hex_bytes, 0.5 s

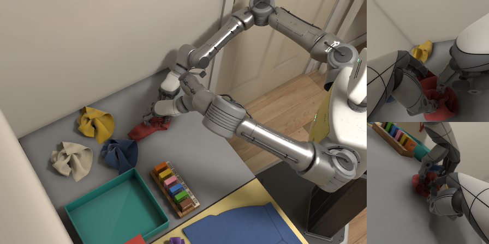R 16 1504 997, -20 94 -28, -54 -34 -77, 0, tips 27 86 101, 31 118 131, 5 44 71, -10 41 63. L -22 1472 914, -24 97 -1, 97 24 3, 47, tips 13 -19 134, 25 -82 136, 7 -82 135, -12 -82 132. Base. Camera 1504, 5 85 52, 100 -6 0

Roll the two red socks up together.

7F97F77FD7FB800815FFF8008008007F17F780880080080080080080080C7F57A2AC180180374E7F88308008017D98008007D77FD7FF7D7800800800800
